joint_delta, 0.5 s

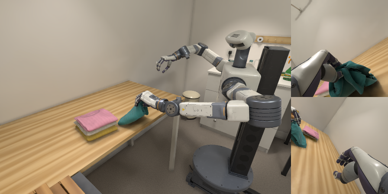R joints 116 39 -95 115 -118 43 -122, 548 15 987, 37 31 -88, 67 57 48, 27, tips 15 26 124, 21 67 125, 4 68 126, -12 68 122, -27 70 109. L joints 41 107 -53 116 79 11 18, 531 432 911, 72 -21 -66, -64 18 -75, 3, tips 16 -36 125, 21 -55 127, 3 -53 126, -12 -47 121, -28 -49 109. Torso joints 471. Base. Camera 207 1147 1315, 34 -84 -42, -92 -38 1

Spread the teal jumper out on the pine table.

R500500500500500500500499t500500500i500500500m500500500r500500500l500499500 L518485524499524448479497t504462481i498524489m501511494r500503499l500500500 B500500500
